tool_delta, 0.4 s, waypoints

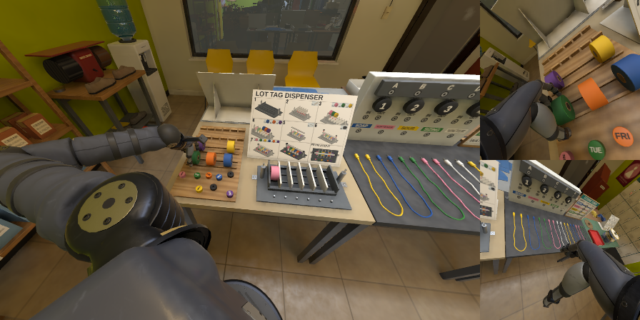R 524 176 70, 0 100 0, 72 0 69, 96, tips 15 -12 123, 21 106 124, 4 106 125, -13 107 122, -28 104 102. L -203 497 506, 0 100 0, -4 0 -100, 46, tips 11 -5 124, 21 -91 125, 6 -40 64, -9 -38 59, -21 -38 54. Base. Head 46 45. Camera 541, 0 71 70, 100 0 0

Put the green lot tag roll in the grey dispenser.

R500500500 L500500500500500500471t502481500i500516500m500500500r500500500l501500500 B500500500 E499500
